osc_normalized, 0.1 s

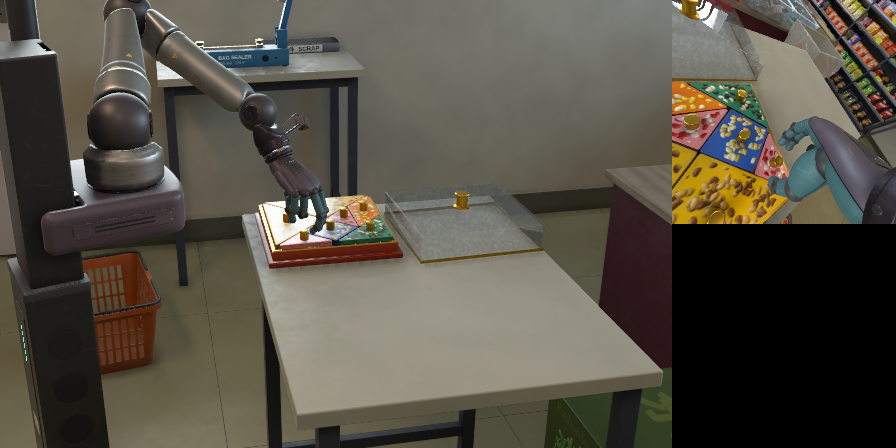R 401 -42 80, -1 3 -100, 37 -93 -4, 47, tips 15 16 124, 24 78 125, 6 78 125, -10 40 66, -21 39 60. Base. Camera -332 -1574 792, 43 82 -39, 88 -47 0

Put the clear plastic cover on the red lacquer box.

[0.086, -0.012, 0.030, -0.004, -0.006, 0.027, 0.00, 0.000, 0.000, 0.000, 0.000, 0.000, 0.000, 0.000, 0.000, 0.000, 0.000, 0.000, 0.000, 0.000, 0.000, 0.000, 0.000, 0.000, 0.000]
